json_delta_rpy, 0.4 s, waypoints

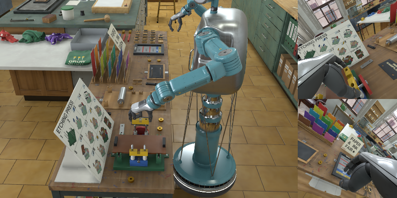R 345 -420 210, 0 0 -100, 100 0 0, 27, tips 14 26 124, 21 68 125, 4 68 125. L 276 611 141, 7 -25 -97, -96 -27 0, 48, tips 14 -4 125, 15 -88 125, 6 -45 63. Base. Camera -79 1668 949, 24 -81 -53, -96 -29 0

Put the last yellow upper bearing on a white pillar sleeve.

{"right": {"position": {"x": -0.6, "y": 0.1, "z": -0.1}, "rotation": {"roll": 0.1, "pitch": -0.1, "yaw": -0.7}, "grip": 0.29, "thumb": {"thumb_x": 0.1, "thumb_y": -0.1, "thumb_z": 0.0}, "index": {"index_x": -0.1, "index_y": -0.4, "index_z": 0.0}, "middle": {"middle_x": 0.0, "middle_y": 0.1, "middle_z": 0.1}}, "left": {"position": {"x": 0.0, "y": 0.0, "z": -5.3}, "grip": 0.34, "thumb": {"thumb_x": 1.6, "thumb_y": -30.9, "thumb_z": -3.0}, "index": {"index_x": 2.5, "index_y": 29.3, "index_z": -3.0}, "middle": {"middle_x": 0.0, "middle_y": 0.8, "middle_z": 0.0}}, "base": {"forward": 0.0, "left": 0.1, "turn_left": 0.0}}
